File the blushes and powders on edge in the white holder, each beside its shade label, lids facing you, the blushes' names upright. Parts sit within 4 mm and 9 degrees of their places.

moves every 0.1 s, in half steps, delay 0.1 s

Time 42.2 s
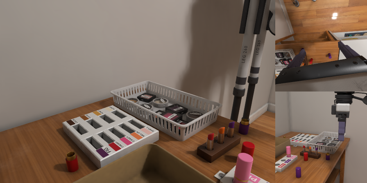C521 R618530356500600500575500434110e701487389

hold
R496500502
R490498505
R470496516
R446492530499500501500
R418490544499498501500e446476470
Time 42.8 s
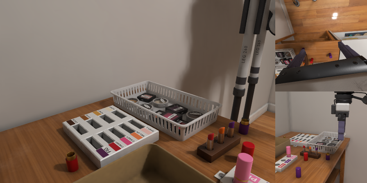C521 R612529359500600499575500434110e697486386

R398488554499498501500e429468466
R386486562497498503500e413466462
R383484562e406470464
R383484562499498504500e399470469
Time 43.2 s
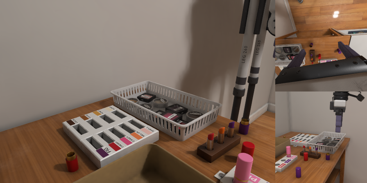C521 R593527369499600498576500435110e680479379

R383486562e390490467
R383484562499498504500e382506467
R383486562497498503500e380500478
R383486562497498503500e379484494
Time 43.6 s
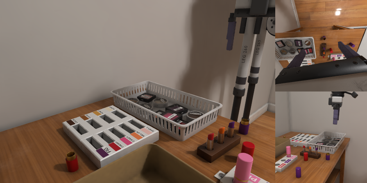C521 R569523382497600497577501436110e656477373

R383484562497498503500e375496499
R383482562499498504500e373510502
R383486562499498504500e375506514
R394488556e388492526
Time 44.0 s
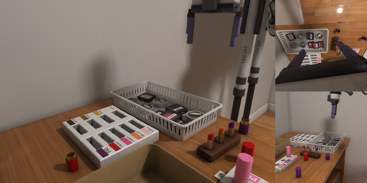C521 R544520395495600496578501438110e630477374

R411488549497498503500e408490531
R435490533e436494523
R464496519e465496515
R485498508
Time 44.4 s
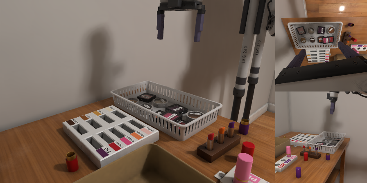C521 R527518404494600494579501439110e615475379

hold
hold
hold
R500500497503496503460
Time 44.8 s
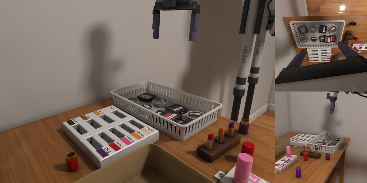C521 R526518404494600494579502439110e615475379

R500502492506488505460
R499520483513472509460
R499544475523454513465
R498570463535434515500e553558462
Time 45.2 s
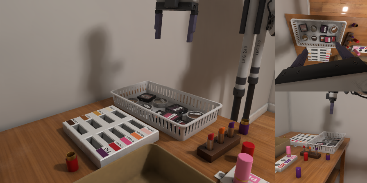C521 R526520402489599500586509450078e619480376

R497586455545420516500e563570460
R497594452550416513500
R497594452556416510500
R497596452558420504500e561598477
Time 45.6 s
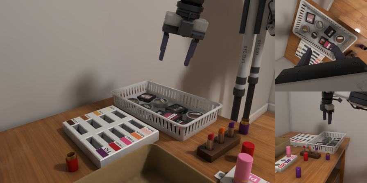C521 R526538393473594521596525509065e632497368

R497594452559424499500
R498584458555436495500
R498572466548450494500
R499548480531468495500
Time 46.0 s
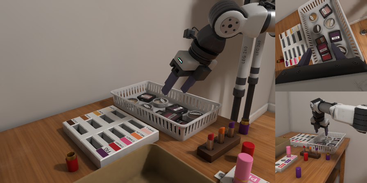C521 R525557384458582540578509562065e640515366

R499526489515484498500
R500506497506494500500
R500502500
hold
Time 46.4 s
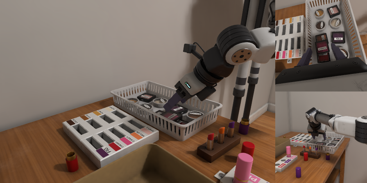C521 R525562382455577544570500572065e641519367

hold
R500504500
R500512500
R497522500e494502500
R497530500499500499500
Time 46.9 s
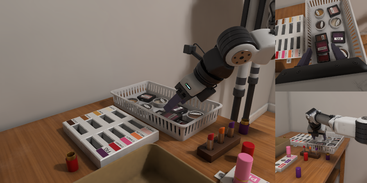C521 R525564382455578544570500571065e641520367

R499534501
R500534500
R500528500
R500522500
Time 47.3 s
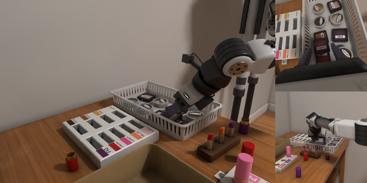C521 R525570382455578544570500571065e641523367

R500514500
hold
R500502500
hold
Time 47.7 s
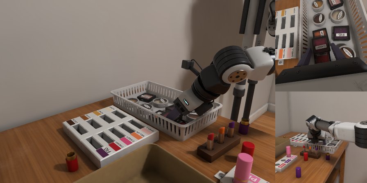C521 R525573382455578544570500571065e641524367

hold
hold
R500500500500500500487
hold
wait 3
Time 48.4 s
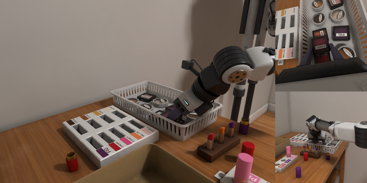C521 R525573382455578544570500571055e641524367

hold
R500494500500500500495
R499486499
R493464496492504503500
R485436492481512510500e496456496
R471416487463522518500e487436496
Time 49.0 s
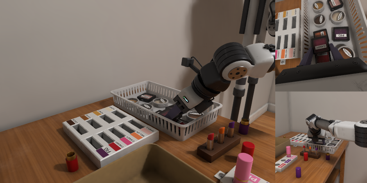C521 R524568381455579541571504570055e640519367

R455410478443534524500e474430499
R443428473429544525500e465430503
R437456471421550523500
R437478468416550519500
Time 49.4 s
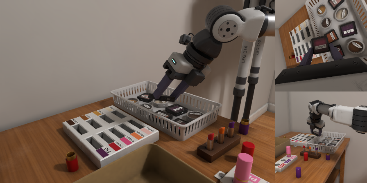C521 R514552377450584519583540539055e633506367

R436492470413550516500e455456511
R436500470411550509500e453456514
R436502470412550502500e446456519
R437508468412548497500e439462523
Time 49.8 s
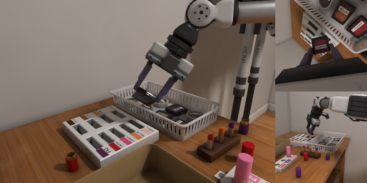C521 R501550370444581487582553477055e622497370

R437510468410546492500e435468528
R443524471417540488500e435484528
R452540476430530486500e436502526
R465546482448520489500e450512520
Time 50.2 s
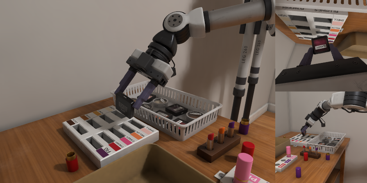C521 R489552364440569459569518430055e609493376

R482538490468512493500e471512512
R494522495
R499510499496502499500
hold
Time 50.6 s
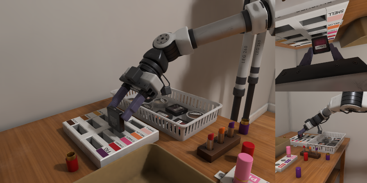C521 R485559363440563451564501423055e605495377

hold
R501500499
hold
hold
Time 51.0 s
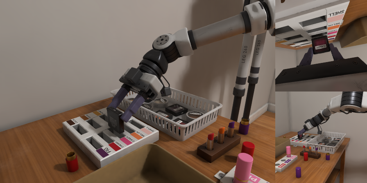C521 R485559362440562450564500423055e605495377

R501500499
hold
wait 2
R500502500
R499506501501498499500
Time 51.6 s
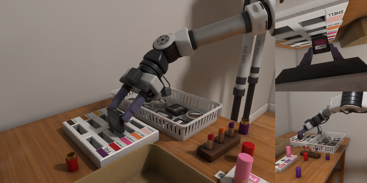C521 R485559362440563450564500423055e605495377

R499510501
R499510501
R500510500
R500510500
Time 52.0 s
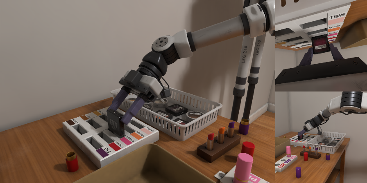C521 R485561362441563450564500423055e604496378

R500512500
R500512500
R500510500
R500510500
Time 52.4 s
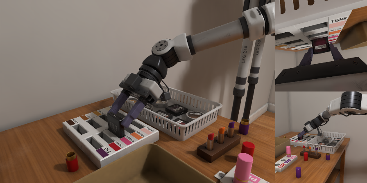C521 R485563362441563450564500423055e604498377

R500510500
R500510500
R500510500
R500510500
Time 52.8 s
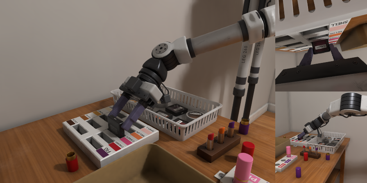C521 R485566362441563450564500423055e604499377

R499510501
R499510501
R500508500e499498501
hold
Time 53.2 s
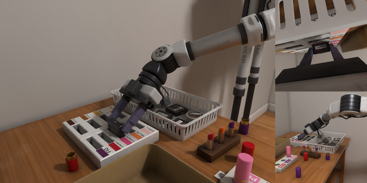C521 R485568362441563450564500423055e604500377

hold
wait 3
R500502503
hold
hold
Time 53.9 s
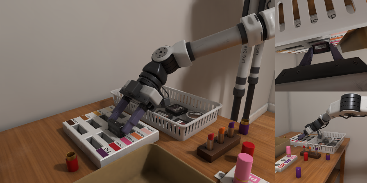C521 R485568363440563450564500423055e603500377

hold
R500502500500500500510
hold
hold
hold
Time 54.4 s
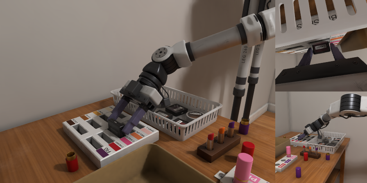C521 R485568363441563450564500423065e603500378

R500496500
R500488500
R500474500
R504454501498502496500
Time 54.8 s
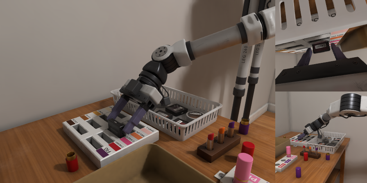C521 R485565363441563450564500423065e604499377

R512440505497504489500e509448505
R529450513491510474500e502434513
R548472521486516455500e500432518
R567492530482524439500e497446519
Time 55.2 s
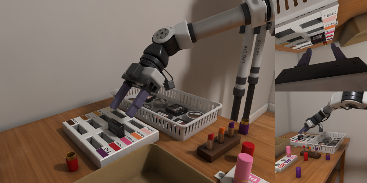C521 R491556365449570450558484420065e605487379

R578498535482530427500e495472512
R586502539486534420500e493496505
R589502539488536417500e486494509
R587504540494538417500e482506508
